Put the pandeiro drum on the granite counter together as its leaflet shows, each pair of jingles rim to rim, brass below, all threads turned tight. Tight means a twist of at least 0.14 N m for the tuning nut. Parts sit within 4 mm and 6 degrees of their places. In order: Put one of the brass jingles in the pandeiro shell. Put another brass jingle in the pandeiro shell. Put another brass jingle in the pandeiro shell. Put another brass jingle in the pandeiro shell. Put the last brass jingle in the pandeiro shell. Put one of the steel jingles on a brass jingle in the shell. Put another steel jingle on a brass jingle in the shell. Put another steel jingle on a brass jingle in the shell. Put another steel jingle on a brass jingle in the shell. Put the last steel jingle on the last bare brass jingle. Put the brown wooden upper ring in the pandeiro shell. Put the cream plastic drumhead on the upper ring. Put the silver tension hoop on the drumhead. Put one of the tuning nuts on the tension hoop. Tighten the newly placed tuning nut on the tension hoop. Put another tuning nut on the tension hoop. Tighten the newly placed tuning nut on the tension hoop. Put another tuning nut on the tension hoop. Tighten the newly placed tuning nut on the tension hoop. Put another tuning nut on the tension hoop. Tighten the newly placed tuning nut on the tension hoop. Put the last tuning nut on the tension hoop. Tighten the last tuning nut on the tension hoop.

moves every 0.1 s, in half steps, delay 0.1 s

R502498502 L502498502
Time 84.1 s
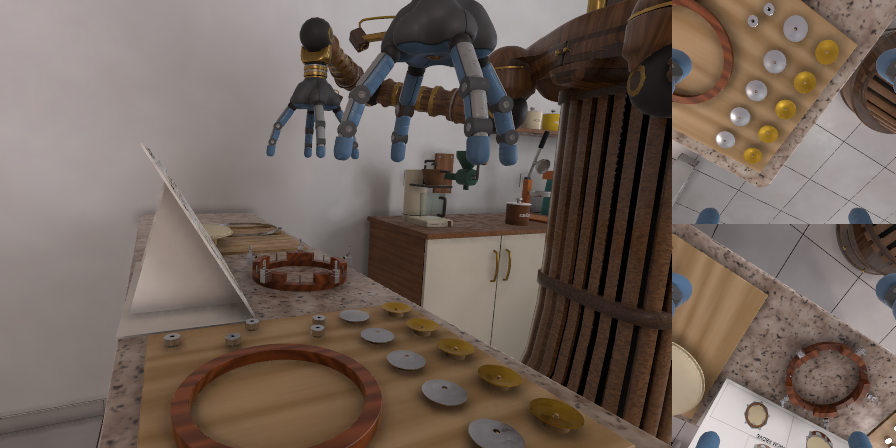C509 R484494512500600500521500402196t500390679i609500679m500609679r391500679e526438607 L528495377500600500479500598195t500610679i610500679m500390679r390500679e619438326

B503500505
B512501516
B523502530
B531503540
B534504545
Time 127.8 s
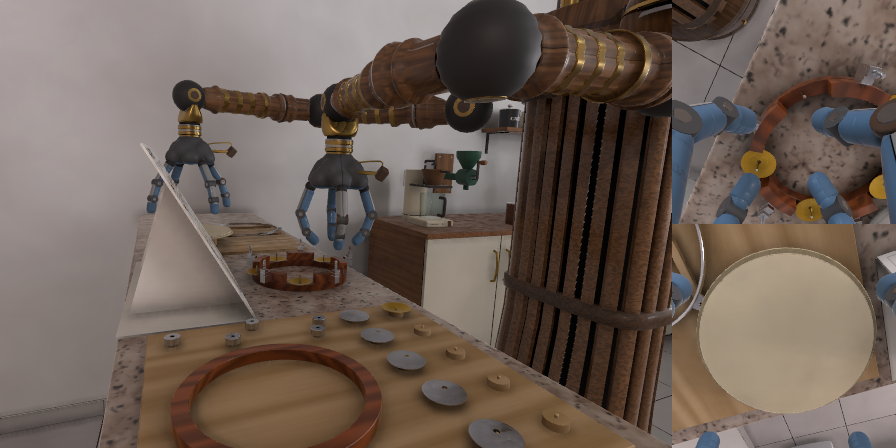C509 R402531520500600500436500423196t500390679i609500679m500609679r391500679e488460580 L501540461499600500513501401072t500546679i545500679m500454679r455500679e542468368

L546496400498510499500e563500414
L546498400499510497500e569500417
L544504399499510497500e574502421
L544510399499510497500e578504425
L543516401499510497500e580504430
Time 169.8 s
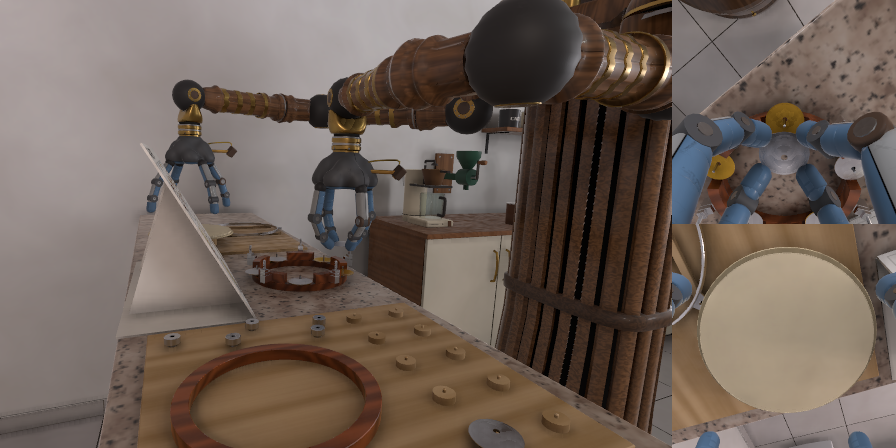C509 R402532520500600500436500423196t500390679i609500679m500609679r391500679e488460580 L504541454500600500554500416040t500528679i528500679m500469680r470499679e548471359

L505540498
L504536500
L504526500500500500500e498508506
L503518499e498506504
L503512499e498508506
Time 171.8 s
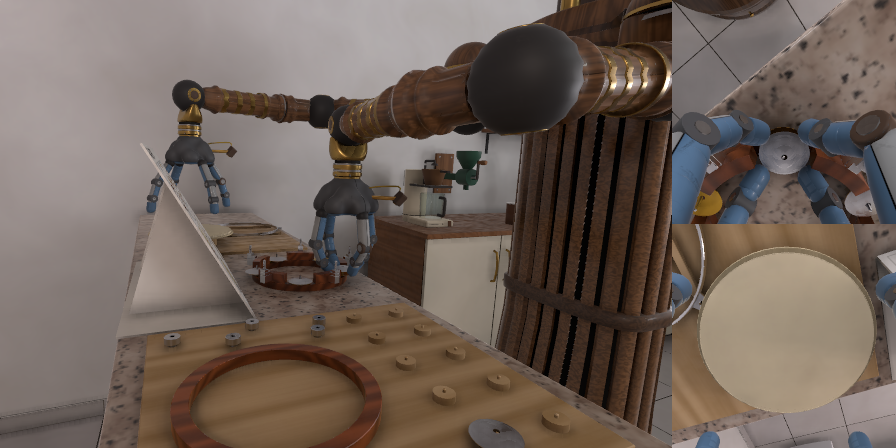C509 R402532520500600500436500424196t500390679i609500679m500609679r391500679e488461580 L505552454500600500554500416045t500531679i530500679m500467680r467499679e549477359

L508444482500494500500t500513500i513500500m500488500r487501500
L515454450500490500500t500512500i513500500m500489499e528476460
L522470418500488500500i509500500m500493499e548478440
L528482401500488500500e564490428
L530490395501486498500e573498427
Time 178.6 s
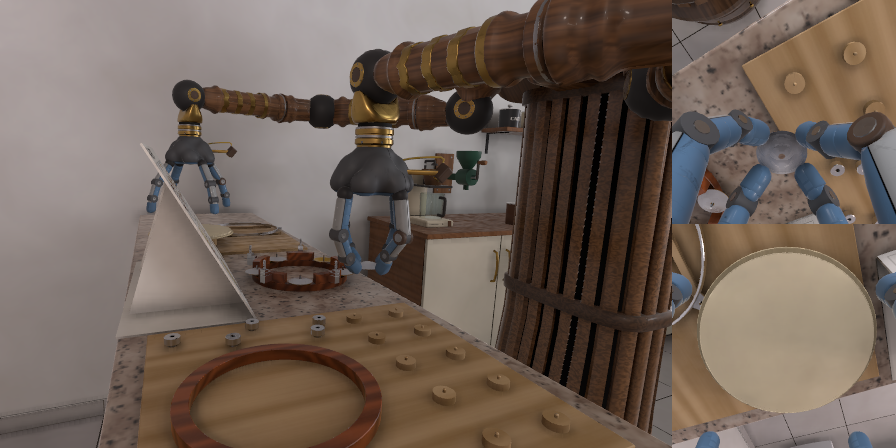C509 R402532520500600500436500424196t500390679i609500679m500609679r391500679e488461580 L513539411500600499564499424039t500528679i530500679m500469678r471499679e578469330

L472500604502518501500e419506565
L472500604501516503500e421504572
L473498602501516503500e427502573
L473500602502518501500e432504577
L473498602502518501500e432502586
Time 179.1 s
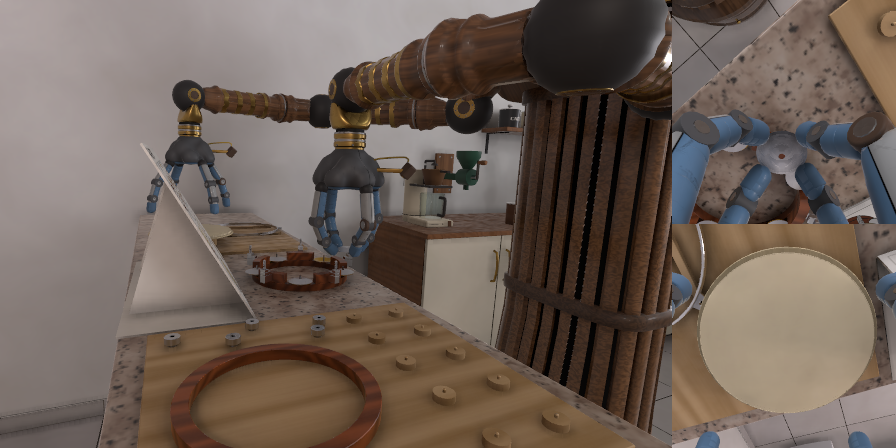C509 R402532520500600500436500424196t500390679i609500679m500609679r391500679e488461580 L505539440500600499551499414039t500528679i530500679m500469678r471499679e555469349

L475500603501518503500e438504587
L474502600501518503500e445506587
L475500594502516501500e452504586
L481502579502516501500e464506574
L484500563501516503500e473500558
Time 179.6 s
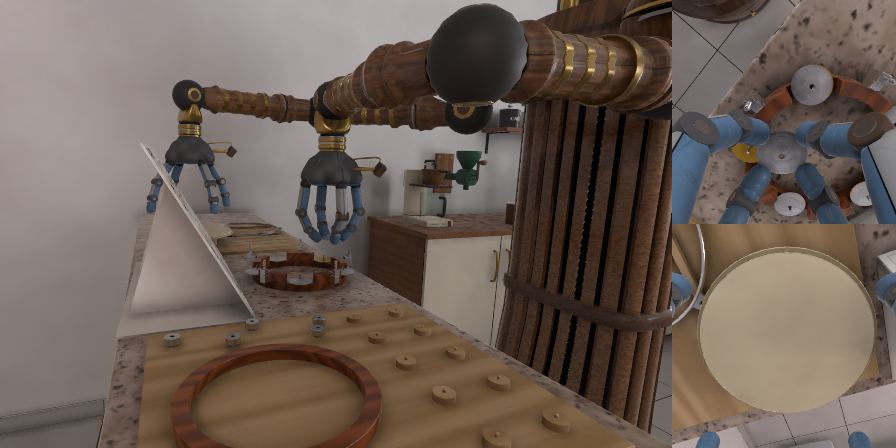C509 R402532520500600500436500424196t500390679i609500679m500609679r391500679e488460580 L496539469501600499535499406039t500528679i530500679m500469678r471499679e539469374

L490500544501514503500
L495498526501510503500
L497496512
L502500501502502501500i487500494m502511495r511504495
hold
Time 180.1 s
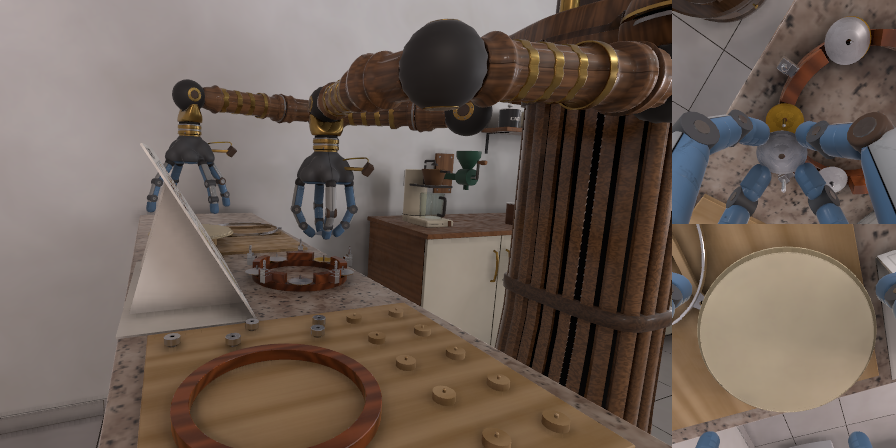C509 R402531520500600500436500423196t500390679i609500679m500609679r391500679e488461580 L493540480500600499525500403039t500528679i530500679m500469678r471499679e534469384

hold
hold
hold
hold
L503498497
hold
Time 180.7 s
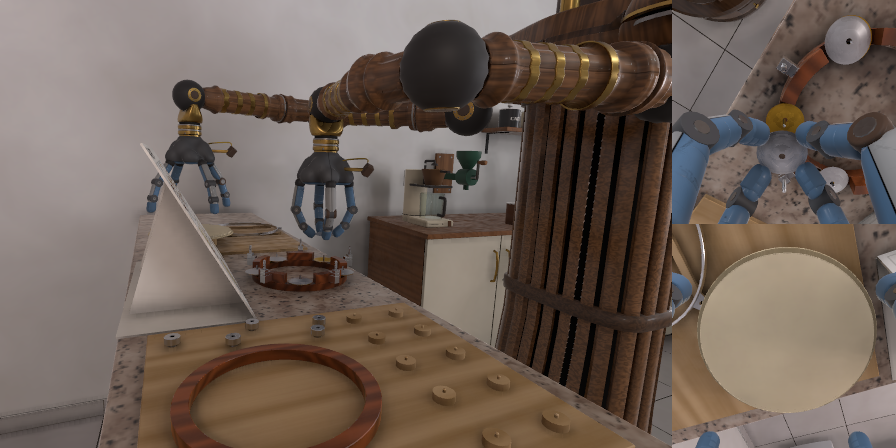C509 R402532520500600500436500424196t500390679i609500679m500609679r391500679e488461580 L493540480500600500524500403039t500528679i530500678m500469678r471500679e534469384

hold
hold
L504512495
L507526494
L506536496
L503540497
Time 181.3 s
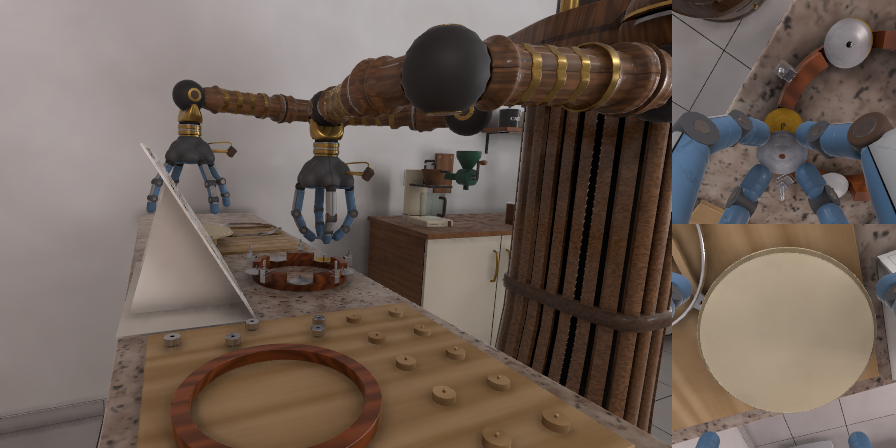C509 R402532520500600500436500424196t500390679i609500679m500609679r391500679e488461580 L494543479500600500524500403039t500528679i530500678m500469678r471500679e535471383

L503534499
L503526499e500510504
L503518499
L503512499
L504510500
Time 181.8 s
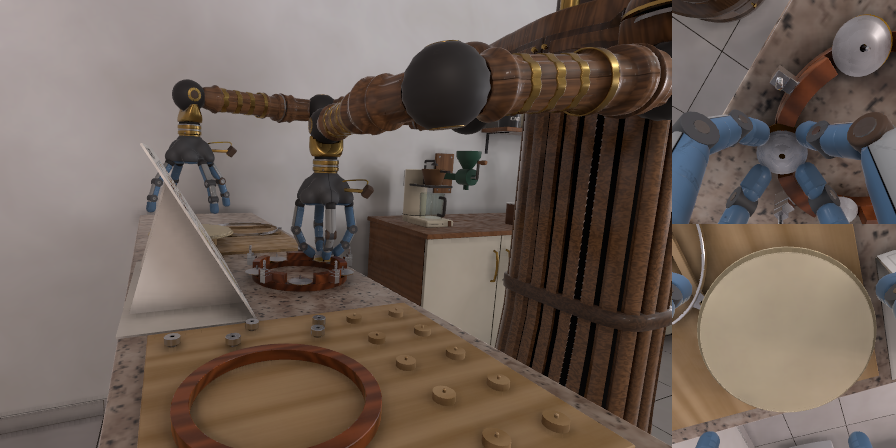C509 R401531520500600500436500424196t500390679i609500679m500609679r391500679e488460580 L494551479500600500524500403039t500528679i530500678m500469678r471500679e535475383

L503508499
L503508499
L503506499
L503502499
L503500499
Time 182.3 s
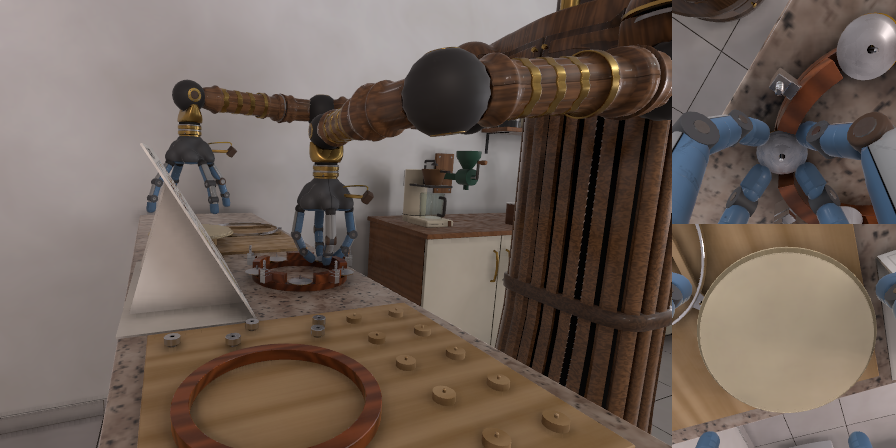C509 R402532520500600500436500424196t500390679i609500679m500609679r391500679e488460580 L494554479500600500524500403039t500528679i530500678m500469678r471500679e535477383

hold
hold
L503500499t500493497i491501496m502508497r508502497
Lt500498499i497500499m501503499r503501499
L503496499t500501500i501500500m500499500r499500500
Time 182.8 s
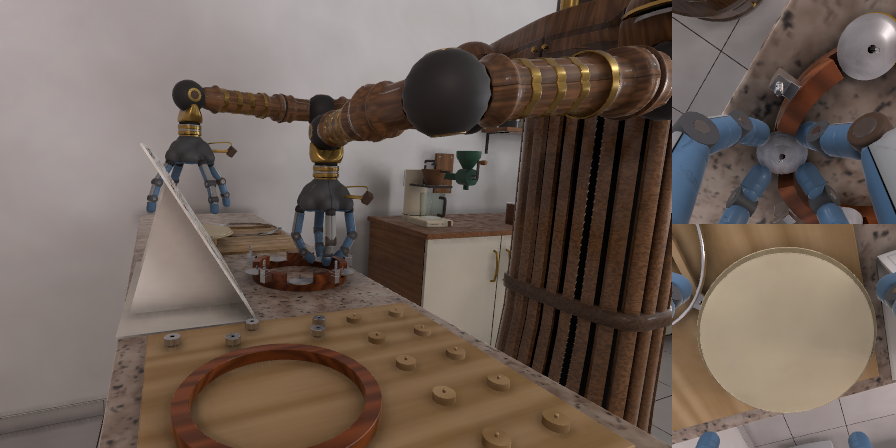C509 R402532520500600500436500423196t500390679i609500679m500609679r391500679e488460580 L494555479500600500524500403039t500528679i530500678m500469678r471500679e535477383

L503490499t500501500i501500500m500499500r499500500
L504480500t500502500i502500500m500498500r498500500
L503470497t500502500i502500500m500498500r498500500
L503456493t500507500i506500500m500494500r494500500
L501444483t500511499i511500500m500489500r489500499e500468489
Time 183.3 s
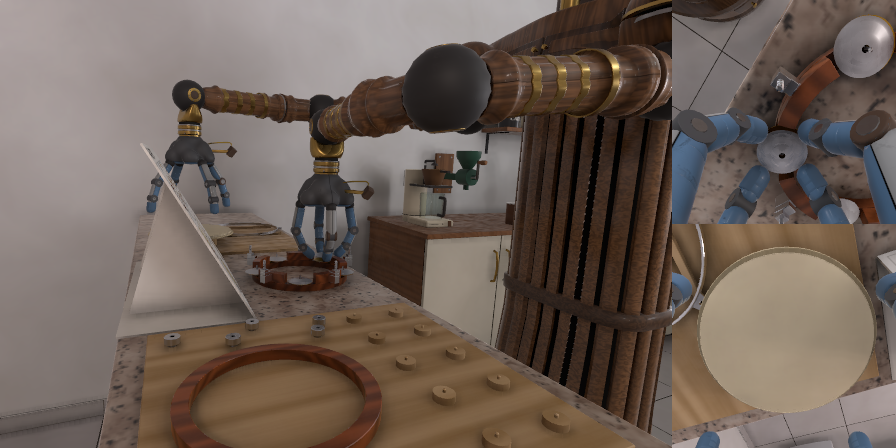C509 R402532520500600500436500424196t500390679i609500679m500609679r391500679e488460580 L494551479500600500524500403045t500531679i533500679m500467679r469500679e535475383

L500452450t500513499i513500500m500486500r487500499
L499470417i509500500m500490501
L496482400500498500500t500505500i504500500m500496500r494500500e535490430
L497490396e538490432
L497492396
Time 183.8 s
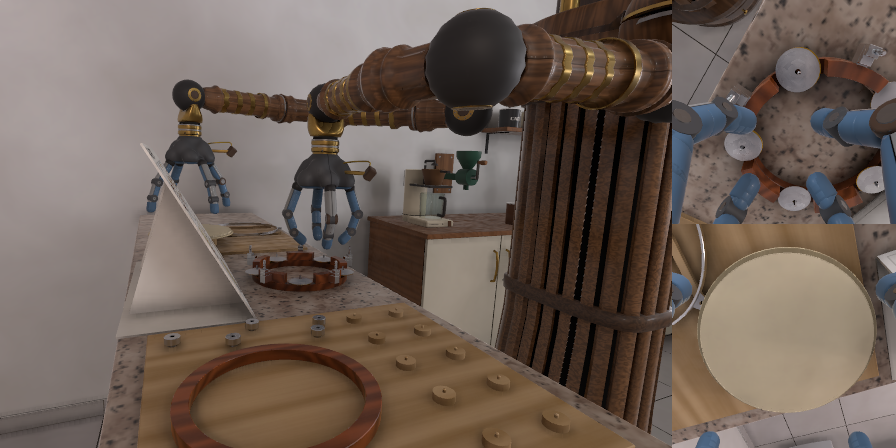C509 R402532520500600500436500423196t500390679i609500679m500609679r391500679e488461580 L493541462499600500525500403072t500545679i546500679m500453679r455500678e541469369

L496494398
L498496399
L497496396e547494442
L497498396498498499500e547496446
L497498396e548496449
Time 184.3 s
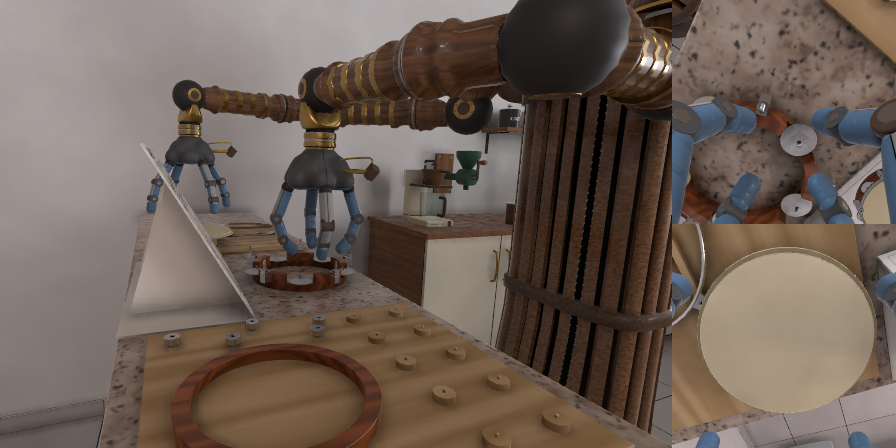C509 R402532520500600500436500424196t500390679i609500679m500609679r391500679e488461580 L491539434499600500525500403072t500546679i546500679m500454679r454500679e555468350

L497498396e549496452
L497498396e546504459
L496498398500498500500e545502463
L496500398e546498463
L497500396e542498468
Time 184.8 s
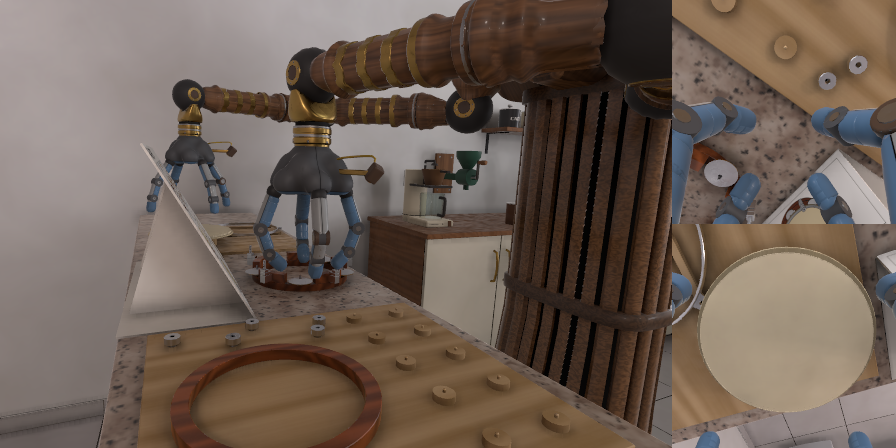C509 R402531520500600500436500423196t500390679i609500679m500609679r391500679e488460580 L490539405500600500526500403072t500546679i546500679m500454679r454500679e569468336

L497498396e541500472
L497502396e536506477
L496502398e536502478
L499508397e532504481
L497508396e526502485
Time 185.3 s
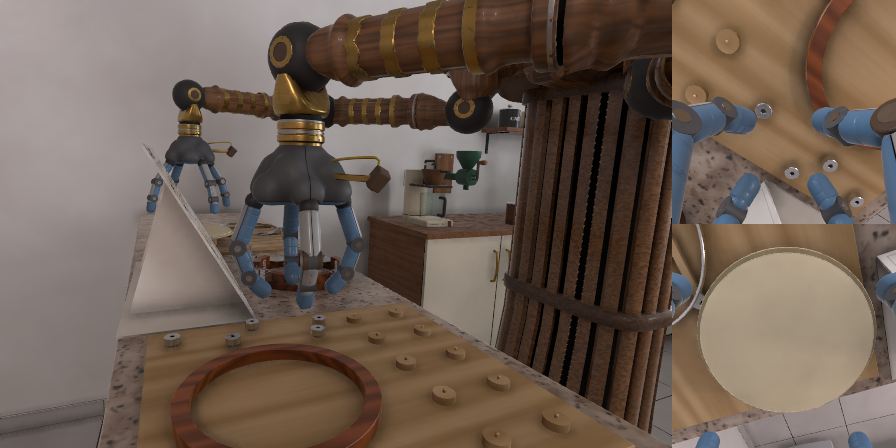C509 R402532520500600500436500424196t500390679i609500679m500609679r391500679e488461580 L488540376500600501526501404072t500546679i546500679m500454679r454500679e582468328

L497512401497498501500e520504489
L497514407e514508493
L498512420499498502500e513510495
L499510436e505508498
L501506457
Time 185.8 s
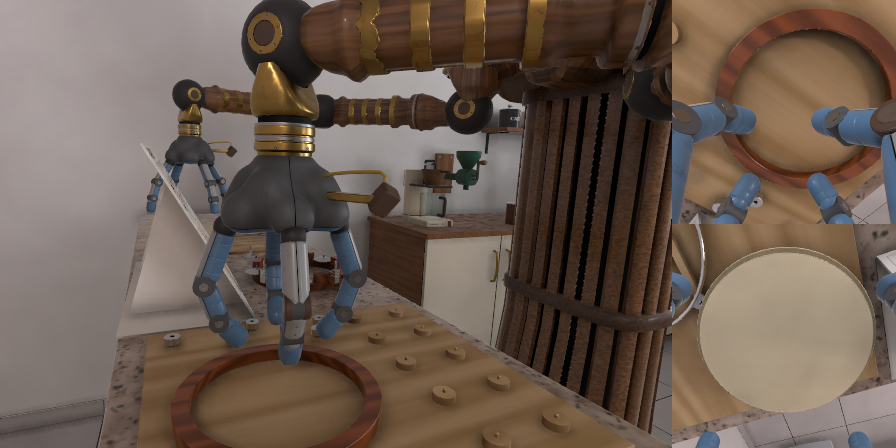C509 R402531520500600500436500424196t500390679i609500679m500609679r391500679e488460580 L487544349500600500527500404072t500546679i546500679m500454679r454500679e589469324

L501504472
L501500487
hold
hold
hold
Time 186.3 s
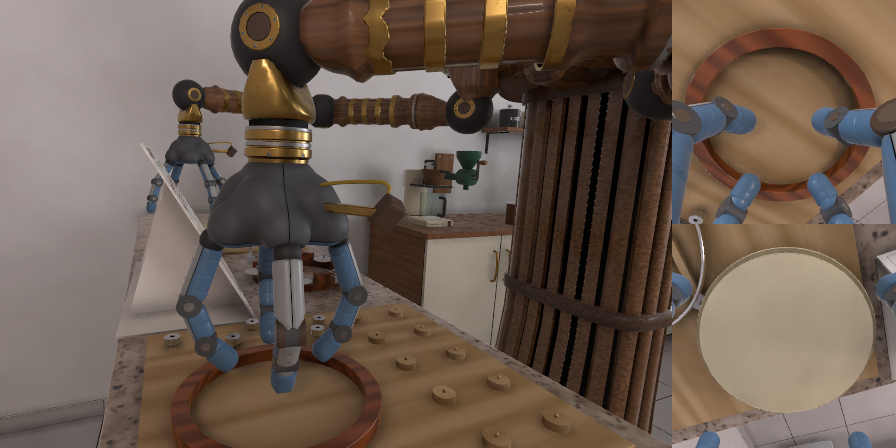C509 R402532520500600500436500424196t500390679i609500679m500609679r391500679e488461580 L486545342500600500528500404072t500546679i546500679m500454679r454500679e590470323

Lt500501500i501500500r499500500
Lt500514503i514500503m500486503r486500503
Lt500543503i545500503m500455503r455500503
Lt500573491i570500494m500434495r434500495
Lt500569482i567500486m500431486r431500486
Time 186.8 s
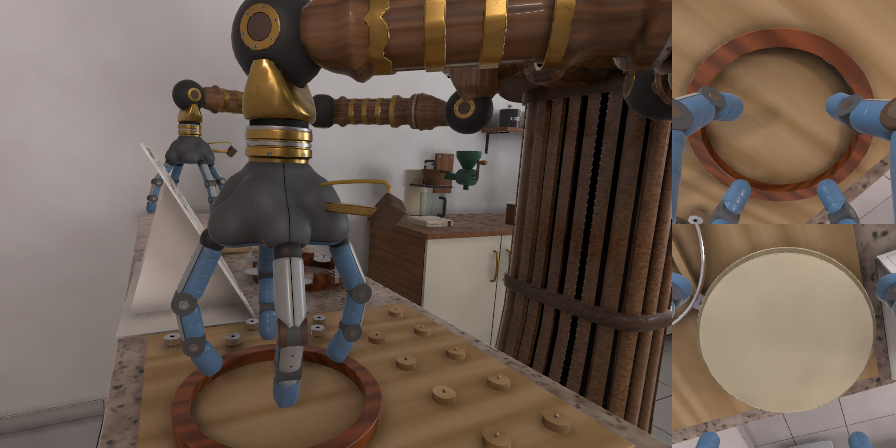C509 R402532520500600500436500423196t500390679i609500679m500609679r391500679e488461580 L486545342500600500528500404126t500573683i572500683m500428683r428500683e590470323

Lt500548478i554500479m500446479r445500479
Lt500523485i530500484
hold
hold
Lr499500499
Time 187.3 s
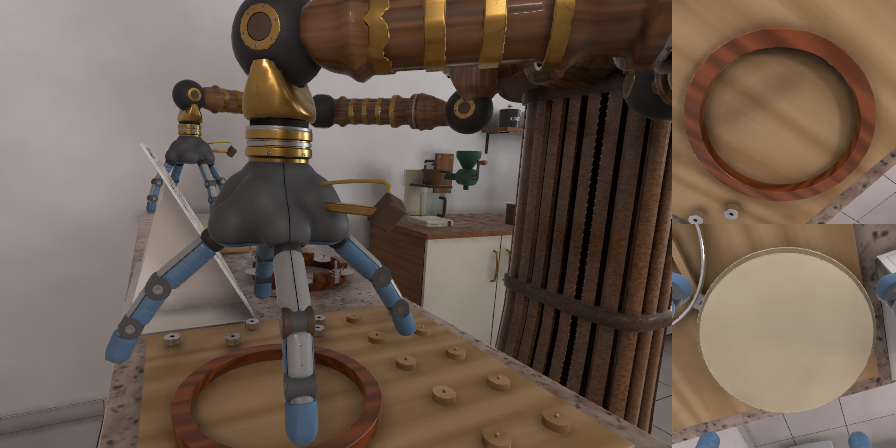C509 R402532520500600500436500424196t500390679i609500679m500609679r391500679e488461580 L486545342500600500528500404195t500633664i637500662m500363662r362500662e590470323

hold
L504502500t500492506i497500501m500503501r503500501
L506512501t500487511i490500505m500510505r510500505
L508522501t500487511i487500507m500513508r513500507
L508528501t500499501i494500504m500506504r506500504
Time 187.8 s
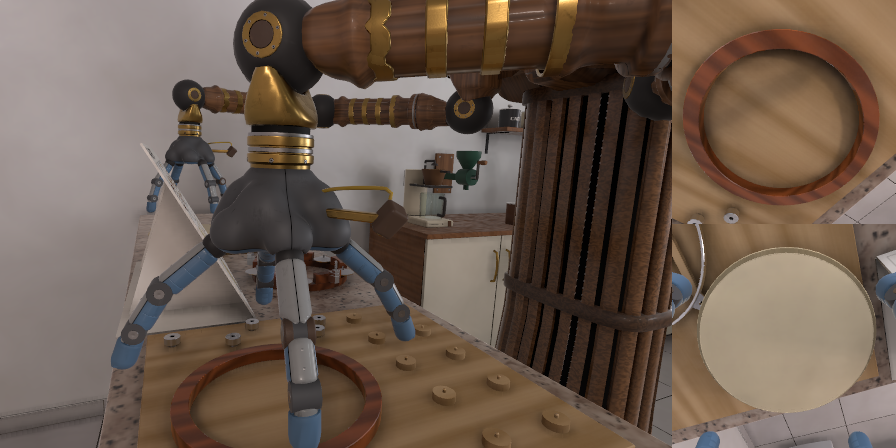C509 R402531520500600500436500424196t500390679i609500679m500609679r391500679e488461580 L487547343500600500528500404195t500628667i632500665m500369665r368500665e590471323

L504530500t500500499i496500502m500505503r504500502
L502528501t500500499i497500502m500503502r503500502
L501524503t500499500i496500502r504500502e486510507
L502516501t500497501i492500504m500507503r508500504
L503510499t500495503i488500505m500511505r512500505
